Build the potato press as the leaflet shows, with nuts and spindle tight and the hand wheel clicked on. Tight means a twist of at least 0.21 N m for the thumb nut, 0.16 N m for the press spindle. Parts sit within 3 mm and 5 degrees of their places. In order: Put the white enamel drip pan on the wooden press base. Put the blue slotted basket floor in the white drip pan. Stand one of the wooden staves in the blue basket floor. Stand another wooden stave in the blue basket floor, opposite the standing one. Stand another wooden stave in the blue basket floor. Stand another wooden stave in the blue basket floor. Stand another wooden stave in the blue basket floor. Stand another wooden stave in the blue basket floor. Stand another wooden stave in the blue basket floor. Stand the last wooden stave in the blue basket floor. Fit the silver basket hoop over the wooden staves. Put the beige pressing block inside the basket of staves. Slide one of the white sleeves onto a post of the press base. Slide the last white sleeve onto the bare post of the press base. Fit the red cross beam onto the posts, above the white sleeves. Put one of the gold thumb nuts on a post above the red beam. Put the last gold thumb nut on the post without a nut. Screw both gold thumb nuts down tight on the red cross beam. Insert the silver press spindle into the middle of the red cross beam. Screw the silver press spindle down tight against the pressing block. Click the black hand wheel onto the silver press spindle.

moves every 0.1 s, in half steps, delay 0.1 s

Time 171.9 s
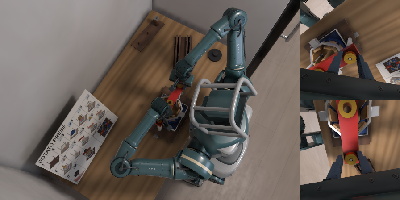C570 R527851395500600500404500528038e583769439 L502850350499600500406500465038e459811290

R500498500500388502500 L500500500500390498500
R500500500500390500500e485530527 L500500500500390498500e507470487
R500502500500390500500 L500500500500390500500
R500500500500388502500 L500498500500390500500
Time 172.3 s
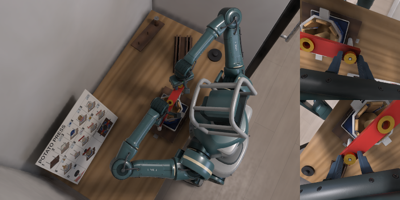C570 R527851395500600500415500447038e580777446 L502850350500600501464501407038e460805287

R500500502500390502500e488530522 L500500500500390500500e511472490
R500500502500390500500 L500500500500390500500
R500500500502388500500 L500500500500390500500e513470489
R500500500500388502500 L500500500500390500500
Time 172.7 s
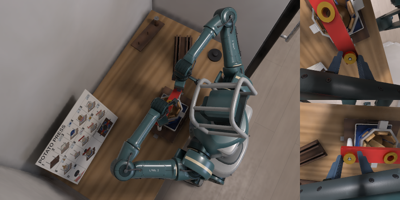C570 R527851395500600500483500401038e577784451 L502850350500600501545501411038e463799285

R500500500500390502500e490526514 L500498500500390500500
R500500500500390500500 L502498500500390500500
R500500500502388500500 L500500500500390500500e518466492
R500500500500388500500e489524510 L500502500500390500500
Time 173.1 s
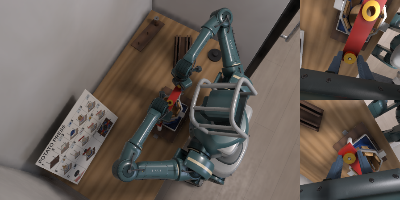C570 R527851395500600500563500422038e574790454 L502850350500600501596500474038e466792284

R500500500500388500500 L500500500500390500500
R500500502500390500500 L500498500500390500500
R500502500500390500500e492524508 L500500500500390500500e522466495
R500500500500388502500 L500500500500390500500
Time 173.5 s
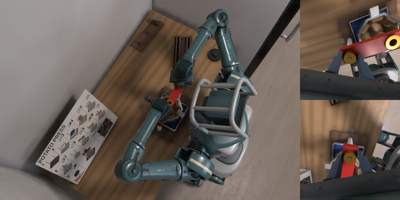C570 R527851395500600500600500495038e571796457 L502850350500600501584500554038e470786282

R500500500500388502500 L500500500500392500500
R500500500500388500500e488522505 L500500500500390500500e530464497
R500500500502390500500 L500500500500390500500
R500500500502390500500 L500498500500390500500
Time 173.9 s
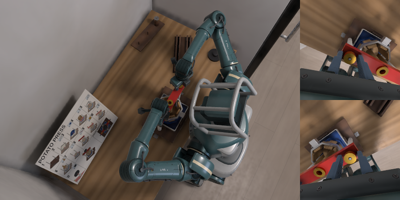C570 R527851395499600499569501572038e569801458 L502850350500600501516499599038e476778281

R500500502500388500500e491522504 L500498500500390500500
R500500502500406500500 L500500500500390500500e541462502
R500500500500450500500 L500500500500390500500
R500500498500486500483 L500500500500408500483
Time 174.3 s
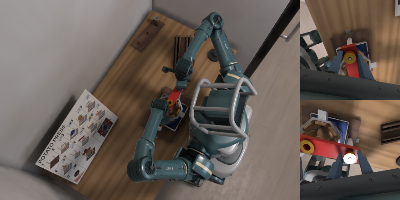C570 R527851395500600499504501600038e567806459 L502850350499600500437499578038e484770281

L500500500500452500500
L500500500500486500500
hold
hold
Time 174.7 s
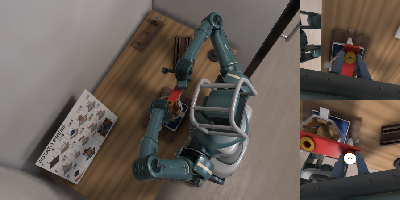C570 R527851395500600499502501600027e567806459 L502850350499600500415499553029e488766282

R500500500500500500491
R500500500500518500500 L500500500500518500490
R500500500500562500500 L500500500500562500500
R500502500500600500500 L500500500500596500500
R500502500500612500500e512474495 L500500500500608500500e462534497
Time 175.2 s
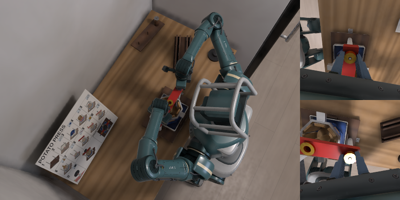C570 R527851395500600499523501597027e567805459 L502850350499600500429499570029e486768282

R500502498498614500500 L500500500500610500500
R500502498498614500500e512474493 L498500500500610500500
R500502498498616500500 L498500500500610500500
R500502498498614500500 L498500501500608500500
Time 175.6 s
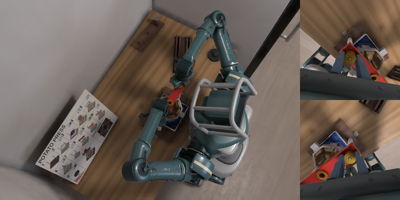C570 R527851395499600500589501546027e570800458 L502850350499600501504499600029e477776281

R500502498498614500500e512474493 L500500502500610500500e474532504
R500502498498614500500 L500502502500610500500
R500502498498616500500 L500502502500610500500
R500502498498616500500e513472489 L500502502500610500500e480530505
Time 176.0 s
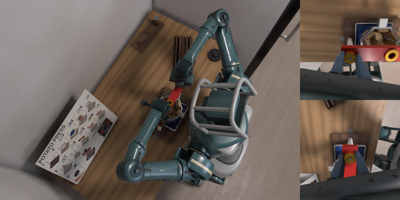C570 R527851396499600501593501462027e572794456 L502850350500600501576500564029e471784282

R500502498498616500500 L500502502500610500500
R501502496498614500500 L500502502500610500500
R501502496498616500500e514470485 L500502502500612500500
R501502496498614500500 L500502502502610500500e486526507
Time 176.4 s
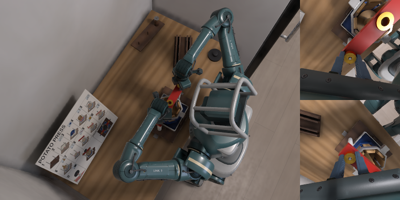C570 R527851396500600501530501405027e575788454 L502850350500600500599500486029e467791283

R501502496498614500500 L500502502502610500500
R501502496498614500500 L501502502502610500500
R501502496498614500500e515470479 L501502502502610500500
R501502496498614500500 L501502502500610500500
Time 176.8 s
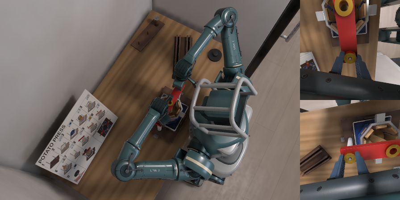C570 R527851396500600501446501416027e577781450 L501850350500600500556500417029e463798285

R501502496498616500500 L502502500500610500500e490524508
R501502494498616500500 L502502500500610500500
R501504494498614500500 L502502500500612498500
R501504494498614500500e513462462 L502502500500612498500e491528510
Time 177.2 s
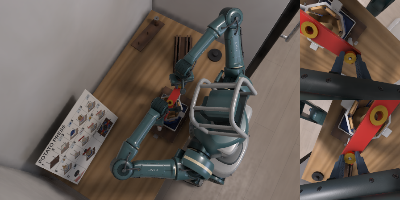C570 R527851396500600500401500487027e581774444 L501850350500600500476500403029e461804287

R501504494498598500500 L502502500500610500500
R501504494498554500500 L502502500500610500500
R501504496499520498500 L502502500500610498500e494526509
R501504496499508498500 L500502500500612498500
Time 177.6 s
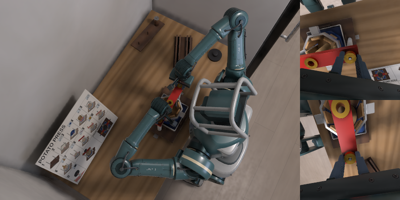C570 R527851396499600500412499548027e583768438 L502850350499600500412500453029e459810290

L500502498500610498500
L500502498500608500500
L500502500500594500500e496520507
L500502500500554500500
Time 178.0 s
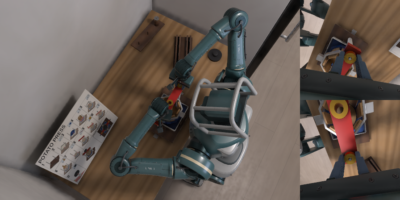C570 R527851396500600500413499550027e583768438 L502850350499600501406499533029e458816292

L500502500500516500490
L500502500500500500490
hold
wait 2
L500502500500500500511
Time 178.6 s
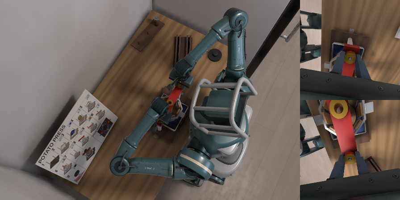C570 R527851396500600500413500550027e583768438 L502850350499600501416499554027e458817293

hold
hold
hold
L500500498500484500500
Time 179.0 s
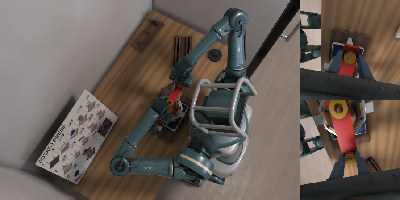C570 R527851396500600500414500550027e583768438 L502850350499600501416499554038e458817293

L500500498500444500500
L498500500500410500500
L498498500500398500500e505470487
L500498500500412500483
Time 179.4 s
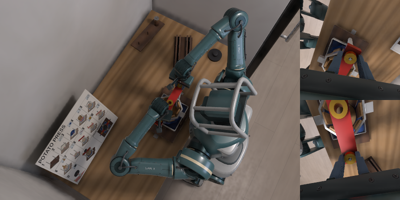C570 R527851396500600500414500550027e583768438 L502850350499600500402499519038e458815292

L500500500500452500500
hold
hold
L500500498500510498500
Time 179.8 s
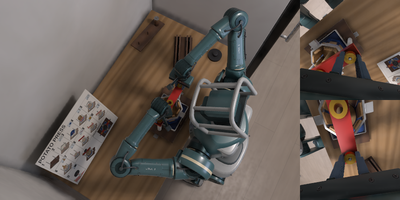C570 R527851396500600500414500550027e583768438 L502850350499600500402499479027e459811290

L500500498500534498491
L500500500500546500500
L500500500500532500500
hold
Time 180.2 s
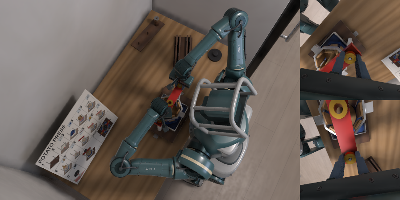C570 R527851396500600500414500551027e583768438 L502850350500600500400500497027e458813291

hold
R501504496498502500512 L500500500500506500512
hold
hold
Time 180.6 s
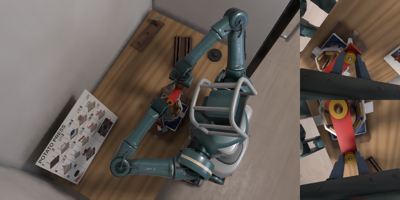C570 R527851395500600500414500551033e583768438 L502850350500600500400500501029e458814291

hold
R500498500
R500484500 L500486498
R500464500500500500507 L499468498e506470493
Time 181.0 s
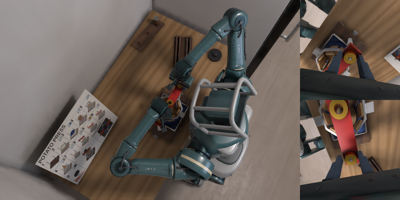C570 R527851395500600499414500551039e583768438 L502850350500600500400500503039e458814291

R500444508502498500500 L489466487500490500500e507466473
R497434520502496499500e520512517 L477474470500476500500
R490460551505492497500e510532533 L458494444500460500500
R481502588507486496500e500550551 L442512426500448500500
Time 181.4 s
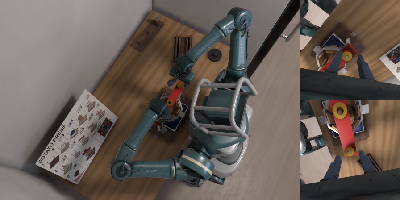C570 R527840397500600500414500550046e587768439 L499844347500600500400500494039e460809286

R476526607509484496500e497556555 L435520414498440500500
R476532614509484496500 L433520414498438500500
R476532614511484497500e499550539 L435520414498440501500
R477532612511484497500e497550536 L439520419498444501500
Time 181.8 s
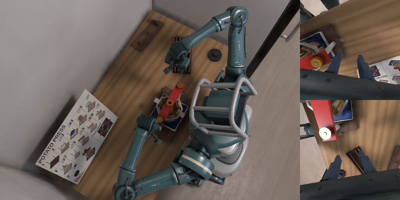C570 R523843419503600506409500541046e588779450 L485847329500600500412501452039e464815260

R476534614511484497500e497542528 L450516434498452500500
R476532614513484497500e496546526 L464512452500466500500
R474532613513484497500e494546525 L478506474500482502500
R474532613513484499500 L492502492
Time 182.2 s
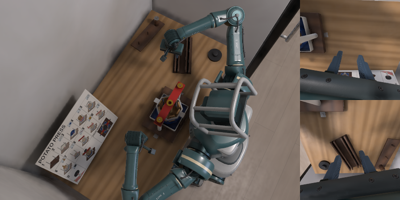C570 R518850443505599514404500529046e587790457 L474850315500600500434501425039e473820243

R474532613513484499500 L500500500498498500500
R474532613513482499500e488538516
R474532613513482499500
R474534613512484501500
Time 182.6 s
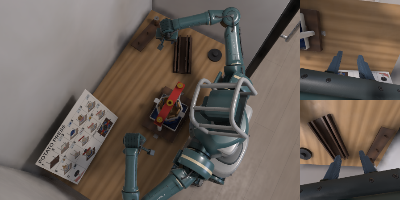C570 R513856468505597523402501517046e585798460 L473851313500600500437500422039e474820242

R472532613512484501500
R472532613512484501500
R472532613514482501500
R472532613514482501500
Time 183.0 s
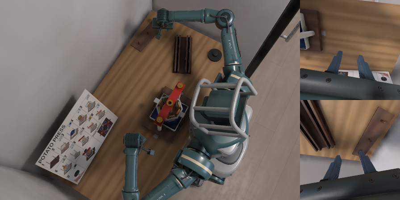C570 R508863493502595531400500506046e580804462 L473851313500600500437500422039e474820242

R472532613512484501500
R473532609512484503500
R477534585512486503500
R484536556508490502500
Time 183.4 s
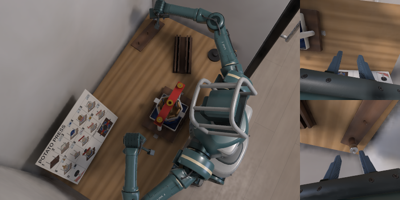C570 R502870517498592538400500493046e571811462 L473851313500600500437500422039e474820242

R491524529
R495510511504498501500
hold
hold
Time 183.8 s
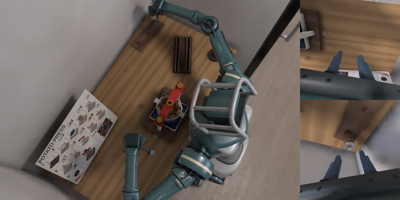C570 R501875525496591542401500489046e566815461 L473851314500600500437500422039e474820243

R497514497
R495528497
R497536497
R498536500
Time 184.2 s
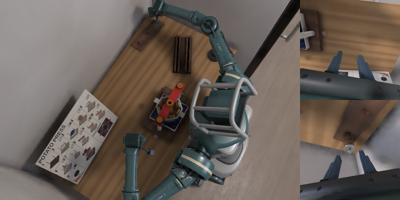C570 R500878524495591542401500489046e565816461 L473851313500600500437500422039e474820243

R500536500
R500532500
R500520500
R500506500500500500494
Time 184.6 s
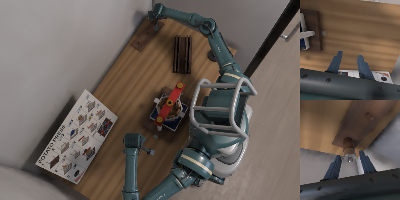C570 R500886524495591542401500489046e565820461 L473851313500600500437500422039e474820243

R500500500
R500500500500500500494
R500500500500500500494
R500500500500500500494
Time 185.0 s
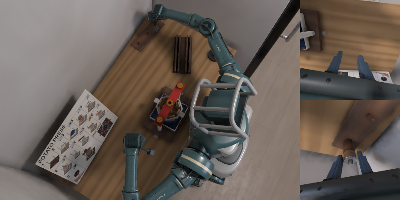C570 R500887524495591542401500489037e564820461 L473851313500600500437500422039e474820243

R502500500500500500494
R500500500500500500494
hold
R500496500500500500494
R500480500
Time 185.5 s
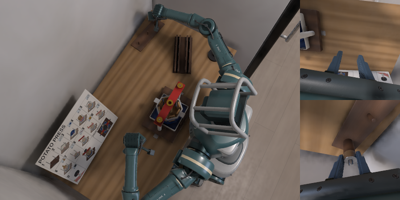C570 R500887524495591542401500489031e564820461 L473851313500600500437500422039e474820243

R500460500
R500444500
R501440496500498500500e507466498
R500446475502480500500
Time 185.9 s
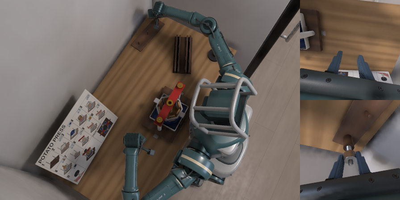C570 R500879524495591542401500489031e565817461 L473851313500600500437500422039e474820243

R498454448502460500500
R501460420502438500500
R501464395500418500500
R500466383500408500500
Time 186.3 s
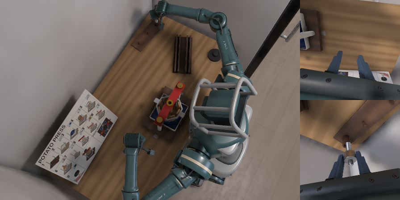C570 R500869514484590540408501461031e578810463 L473851314500600500437500423039e474820243

R501466377500406500500
R503468377500406502500e562504501
R506468376500406502500
R506468376500406500500
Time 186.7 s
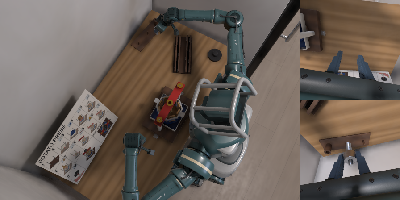C570 R500862487462590520455501411031e595810465 L473851313500600500437500422039e474820242

R508468376500406500500
R510470375500406500500
R512470375500406500500e490494500
R512470375500406500500e476484498
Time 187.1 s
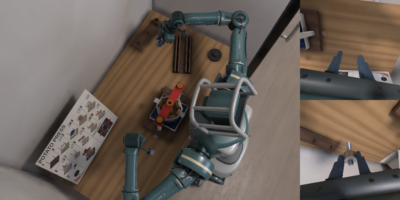C570 R502856460459591491523501403031e600811465 L473851314500600500437500422039e474820243

R514468376500404500500e466480498
R516468376500406500500
R517470379498406500500
R519470381498406500500
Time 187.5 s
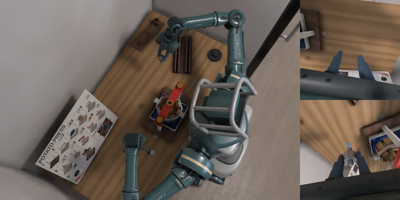C570 R505849433475591467581501442031e592807464 L473851314500600500437500422039e474820243

R518468383498406500500e418472482
R518470385500408500500e410468474
R517468387500406500500e403470466
R518470391500406500500e398472454
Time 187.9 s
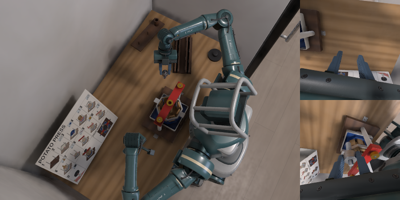C570 R509842407503591458600500509031e575802460 L473851314500600499437500422039e474820243

R517470395498410500500e396476444
R516472399498414500500e399478434
R514476409500422500500e410482431
R510492433500440500500e434492443
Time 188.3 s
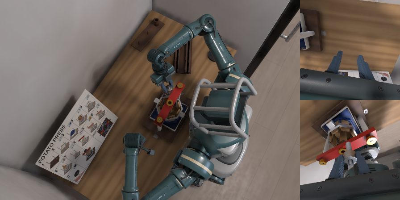C570 R512836384530591470571500571031e553796448 L473851313500600499437500422039e474820243

R506508458500462500500e460500463
R502508482498484500500
hold
hold
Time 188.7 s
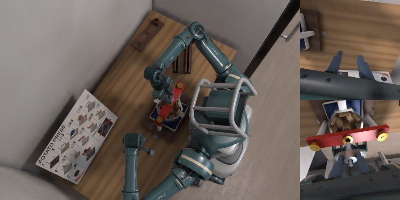C570 R514836373538591481544500590031e543795439 L473851313500600500437500422039e474820243

R498506501502500500500
R498514501506500501500
R498514500
R500510500
